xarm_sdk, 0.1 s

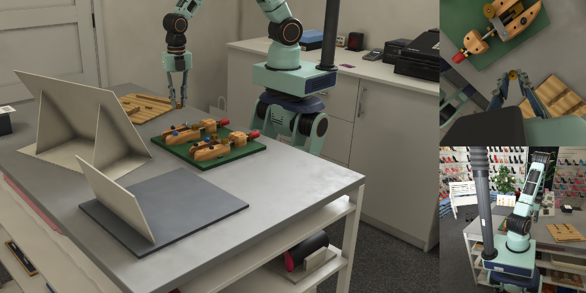R 489 -97 102, -1 0 -100, 94 -34 -1, 24. Base. Camera 1462 1218 638, -61 -68 -40, -75 66 1
arm.set_servo_cartesian([489.2, -96.8, 102.0, -179.2, 0.3, 70.4])
arm.set_gripper_position(145)
base.move(0.0, 0.0, 0.0)

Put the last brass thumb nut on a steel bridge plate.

arm.set_servo_cartesian([508.3, -53.4, 107.5, -179.3, 0.2, 86.6])
arm.set_gripper_position(92)
base.move(0.0, -0.1, 0.0)
